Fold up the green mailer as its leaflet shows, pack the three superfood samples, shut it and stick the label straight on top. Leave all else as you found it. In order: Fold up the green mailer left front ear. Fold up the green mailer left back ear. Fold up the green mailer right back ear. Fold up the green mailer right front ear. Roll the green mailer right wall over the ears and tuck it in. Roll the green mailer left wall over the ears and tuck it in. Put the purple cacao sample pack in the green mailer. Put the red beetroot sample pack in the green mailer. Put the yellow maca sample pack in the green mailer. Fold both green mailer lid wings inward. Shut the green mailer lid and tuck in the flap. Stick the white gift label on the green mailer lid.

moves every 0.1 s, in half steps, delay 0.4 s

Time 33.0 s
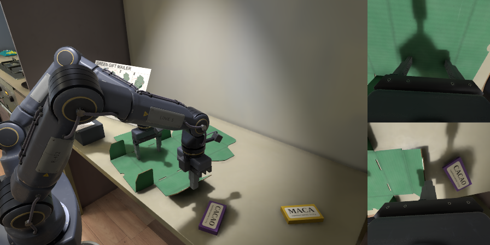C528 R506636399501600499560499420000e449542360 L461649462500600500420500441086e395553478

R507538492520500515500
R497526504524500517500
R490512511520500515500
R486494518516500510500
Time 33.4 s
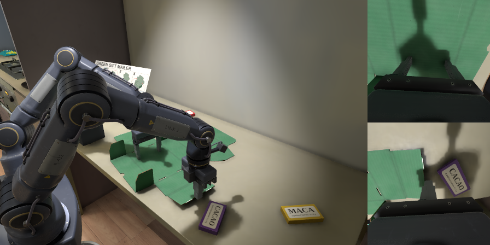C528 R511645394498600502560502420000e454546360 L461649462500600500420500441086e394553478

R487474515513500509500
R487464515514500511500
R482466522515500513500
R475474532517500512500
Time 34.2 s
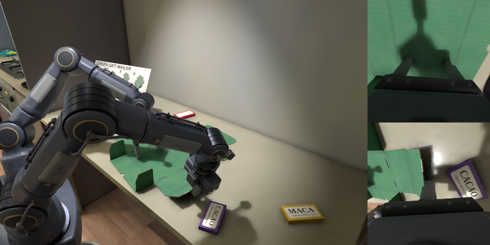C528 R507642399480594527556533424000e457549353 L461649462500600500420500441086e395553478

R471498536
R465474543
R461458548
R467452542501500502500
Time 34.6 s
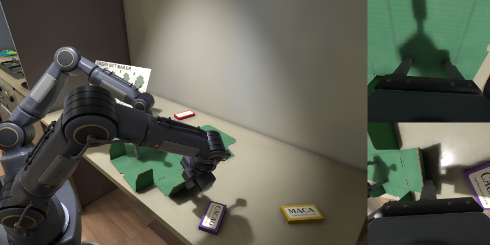C528 R502641405474589538553546429000e458550352 L461649462500600500420500441086e395553478

R469458541
R465468543
R462478547
R472488535
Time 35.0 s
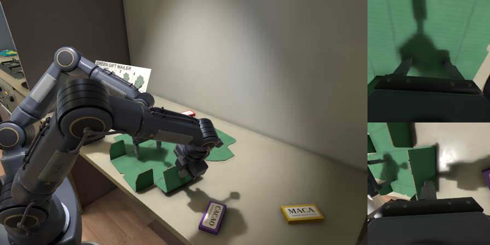C528 R495633415472588538553547429000e453546354 L461649462500600500420500441086e394553478

R486494518
hold
hold
R500502500
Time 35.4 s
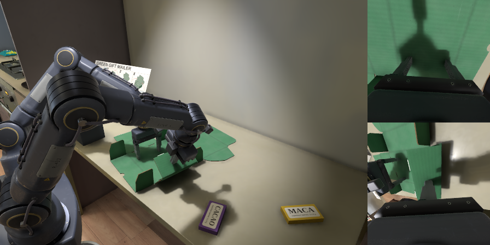C528 R488628423472588538553547429000e450543356 L461649462500600500420500441086e395553478

R507502486499486494500
R518500463496464482500
R527500436494450474500
R536498412495444471500
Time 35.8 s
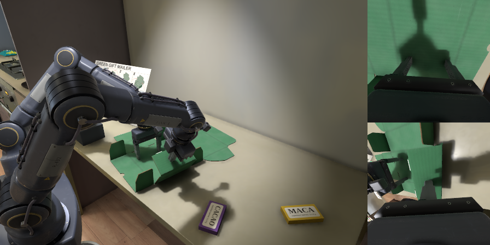C528 R488627424472588538553547429000e450543356 L461649462500600500420500441086e395553478

R515500406495444471500
R470504414495444471500
R430508432495442471500
R409512453495444471500
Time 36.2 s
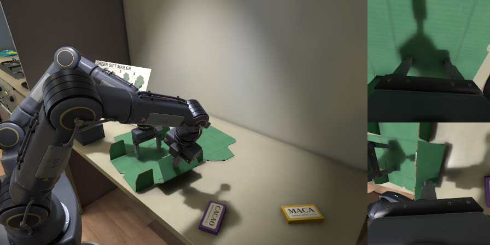C528 R494627411477594527580534451000e449542352 L461649462500600500420500441086e395553478

R400518477495446471500
R400526503495444471500
R402534522494444474500
R407542533494446474500
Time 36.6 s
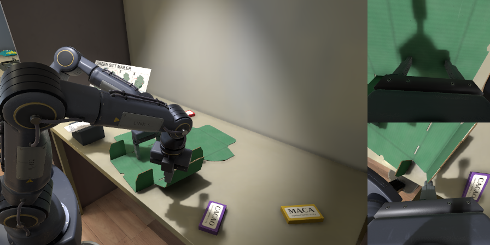C528 R481629395489598516599512490000e433535344 L461649462500600500420500441086e395553478

R429544536496446473500
R463542538496444473500
R491530533497458479500
R509508523498482492500
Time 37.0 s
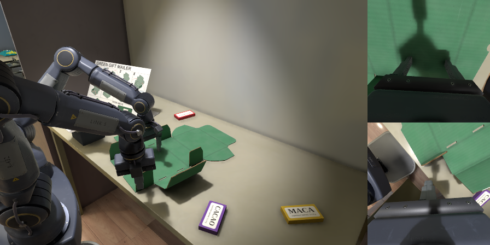C528 R462635398504599511596494527000e422532340 L461649462500600500420500441086e395553478

R515488513498496501500
R516474510496500506500
R519468511494500510500
R521466517493500512500
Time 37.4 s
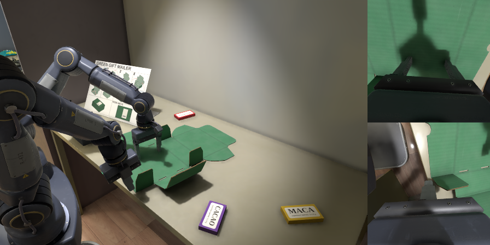C528 R455643405517598512579479558000e425533343 L461649462500600500420500441086e395553478

R527468520491502513500
R531470523490502511500
R537474527492500511500
R539480530493500512500
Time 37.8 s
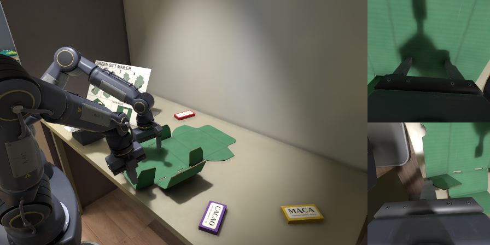C528 R458637407511599508579486559000e427533344 L461649462500600500420500441086e395553478

R541488529493500512500
R541494531493500512500e558526534
R541500529490502511500
R540508528490502511500
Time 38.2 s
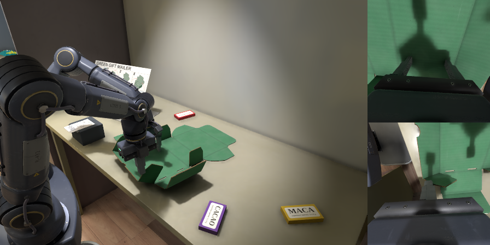C528 R466630413500600500580500560000e436535350 L461649462500600500420500441086e395553478

R534512524494500510500
R521510517
R510508506
hold
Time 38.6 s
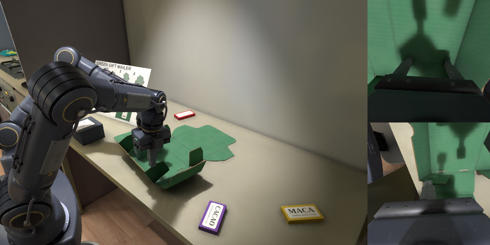C528 R473629418492599493580510559000e445540356 L461649462500600500420500441086e395553478

R502504499
hold
hold
R517486512
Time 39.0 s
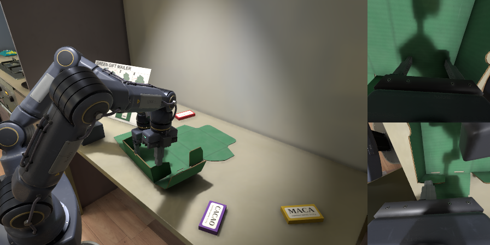C528 R476630421489599492579514559000e451543361 L461649462500600500420500441086e395553478

R537472527
R561478544501500497500
R578494556
R586502563501500497500
R586502565503500496500
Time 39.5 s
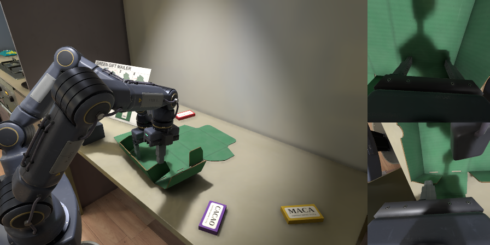C528 R479628423489599492579514559000e452544362 L461649462500600500420500441086e395553478

R586502565505500496500
R586504563505500496500
R583504562506500493500
R577504559506500490500
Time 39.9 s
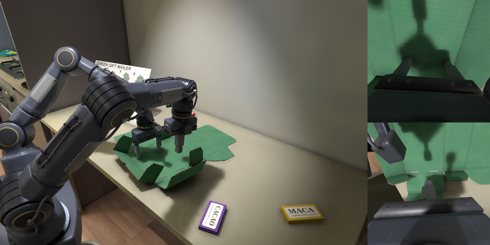C528 R496627436490599492579512560000e460552373 L461649462500600500420500441086e395553478

R556534544
R533572522
R515578508498500501500
R503560501
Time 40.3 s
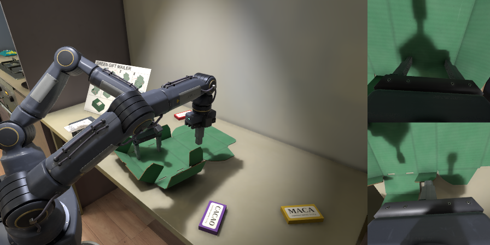C528 R515627450494600496580507560000e467567390 L461649462500600500420500441086e395553478

R491528495
R485496487
R484474485504500494500
R485466487510500489500
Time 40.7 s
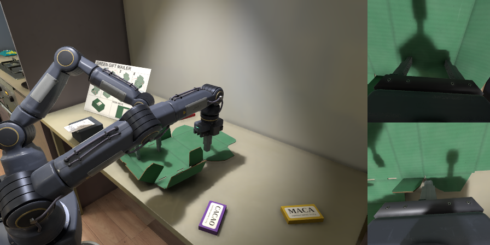C528 R521641454495600496580507560000e470580400 L461649462500600500420500441086e395553478

R481464487513500485500
R477464484514500482500
R473466480513500481500e474436432
R466468476515500480500
